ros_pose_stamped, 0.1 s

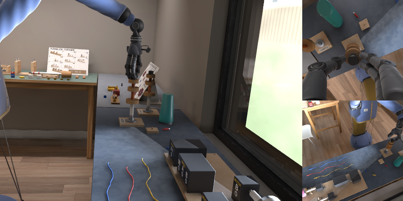R 872 -56 281, 1 0 -100, -50 -87 0, 37, tips 0 -30 177, 15 29 178, -15 29 179. Base. Camera 684 -1747 529, 17 96 -22, 99 -15 7
pose: {position: {x: 0.8720, y: -0.0556, z: 0.2806}, orientation: {x: -0.966, y: 0.258, z: -0.004, w: 0.001}}
gripper: {position: 0.0369}
thumb: {thumb_x: 0.0000, thumb_y: -0.0304, thumb_z: 0.1768}
index: {index_x: 0.0152, index_y: 0.0290, index_z: 0.1782}
middle: {middle_x: -0.0152, middle_y: 0.0289, middle_z: 0.1785}
base: {forward: 0.0000, left: 0.0000, turn_left: 0.000}

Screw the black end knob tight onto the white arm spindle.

pose: {position: {x: 0.8711, y: -0.0559, z: 0.2812}, orientation: {x: -0.999, y: 0.047, z: -0.003, w: 0.003}}
index: {index_x: 0.0152, index_y: 0.0291, index_z: 0.1781}
middle: {middle_x: -0.0152, middle_y: 0.0290, middle_z: 0.1785}
base: {forward: 0.0000, left: -0.0001, turn_left: 0.000}
